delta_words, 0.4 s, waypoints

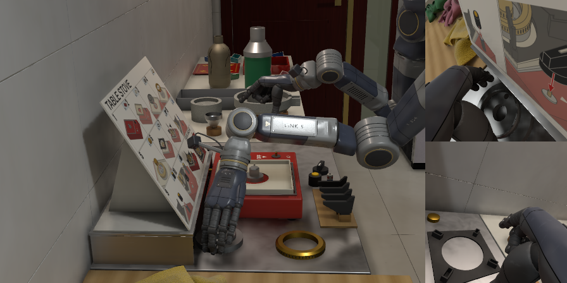R 108 452 1508, -47 88 5, -66 -39 64, 72, tips 15 -12 123, 15 106 124, 6 44 74, -10 40 66, -22 39 60. L -6 588 1063, -1 100 -1, 34 2 94, 96, tips 15 18 120, 21 -112 121, 4 -112 123, -13 -112 118, -28 -109 98. Base. Camera 605, -1 34 94, 100 3 0

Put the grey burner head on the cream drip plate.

R right 0 close 1t501500501i500500500m500500500r500500500l501500500 L down 6 tipaway 0t500501500i500500499m500500500r500499500l500500500 B500500500
